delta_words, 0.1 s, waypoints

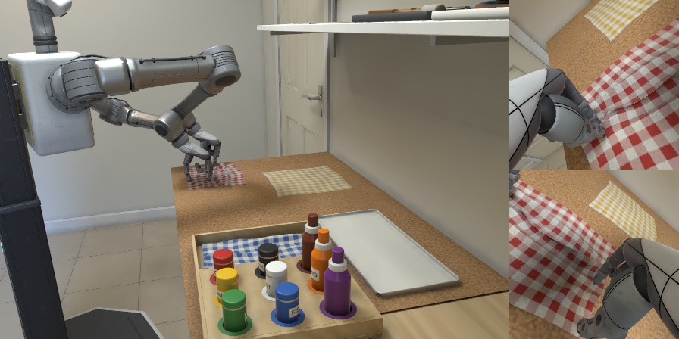R -227 532 1526, -7 100 -1, 98 7 17, 35, tips 13 15 134, 16 86 136, 7 47 80, -11 44 71. L -203 543 1733, -2 100 0, -99 -2 -16, 0, tips 18 -47 134, 17 -60 137, 7 -48 68, -11 -47 60. Base. Camera 568, -1 32 95, 100 4 0

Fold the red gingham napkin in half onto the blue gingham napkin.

R left 4 down 6 tipleft 1 open 4t500498500i500502500m500500500r499500500 L right 1t504467483i508537481m500501500r500501500 B501499500
